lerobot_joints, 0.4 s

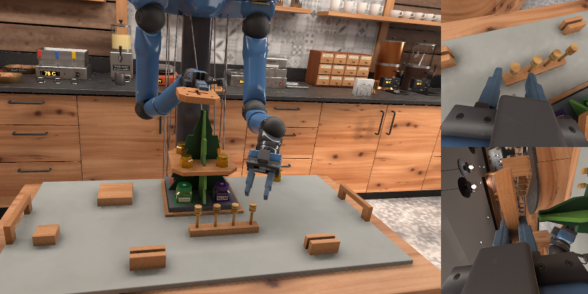R joints -35 -9 138 -47 -51 120, 507 -72 348, 100 1 -3, -3 -7 -100, 18. L joints -8 22 80 21 -54 -26, 715 58 117, 68 -39 -62, -50 -87 0, 42. Torso joints 666. Base. Camera 1493 -255 541, -91 23 -34, 22 97 8
{"right_j1.pos": -35.0, "right_j2.pos": -9.4, "right_j3.pos": 137.9, "right_j4.pos": -46.7, "right_j5.pos": -51.3, "right_j6.pos": 120.5, "right_grip.pos": 19, "left_j1.pos": -8.3, "left_j2.pos": 22.0, "left_j3.pos": 79.8, "left_j4.pos": 20.8, "left_j5.pos": -54.1, "left_j6.pos": -26.4, "left_grip.pos": 44, "t1.pos": 665.7, "forward.pos": 0.0, "left.pos": 0.0, "turn_left.pos": 0.0}

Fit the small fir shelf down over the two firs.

{"right_j1.pos": -41.5, "right_j2.pos": -11.4, "right_j3.pos": 132.9, "right_j4.pos": -59.7, "right_j5.pos": -50.3, "right_j6.pos": 137.0, "right_grip.pos": 0, "left_j1.pos": -8.3, "left_j2.pos": 22.0, "left_j3.pos": 79.8, "left_j4.pos": 20.8, "left_j5.pos": -54.1, "left_j6.pos": -26.4, "left_grip.pos": 44, "t1.pos": 665.8, "forward.pos": -0.2, "left.pos": 0.1, "turn_left.pos": 0.0}
